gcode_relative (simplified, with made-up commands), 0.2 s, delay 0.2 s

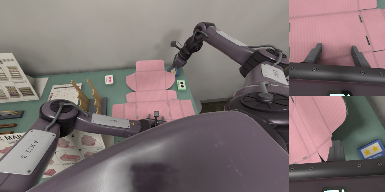R 515 -405 937, 16 43 -89, 70 -69 -21, 0. L 293 -197 838, 58 -42 -70, -59 -81 0, 70. Base. Head -26 60. Camera 110 -30 1515, 45 -22 -87, -43 -90 0

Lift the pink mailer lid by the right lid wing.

T1 G91 G1 X5.9 Y-4.5 Z-21.9 A-1.5 B-1.9 C-1.4 S0.0
T2 G91 G1 X-0.4 Y0.2 Z0.2 A0.0 B0.0 C0.0 S70.0
